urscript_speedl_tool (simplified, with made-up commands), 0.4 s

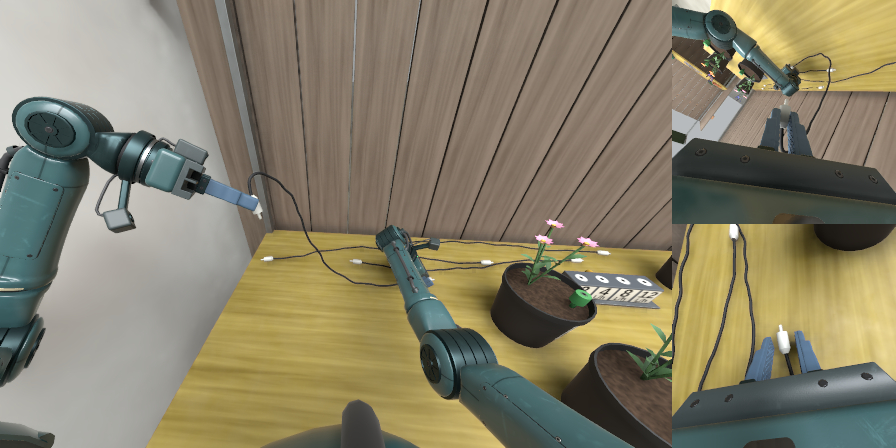R 274 527 465, 64 77 6, 8 1 -100, 30. L -142 180 319, 79 58 22, -47 34 81, 12. Base. Camera 549, 0 57 82, 100 0 0

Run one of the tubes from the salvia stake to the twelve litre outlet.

right: speedl(in_tool([-0.009, -0.002, 0.013, 0.00, 0.00, 0.00]), a=5)
right: rq_move(185)
left: speedl(in_tool([0.000, 0.000, 0.000, 0.00, 0.00, 0.00]), a=5)
left: rq_move(255)
set_base([0.000, 0.000, 0.000])
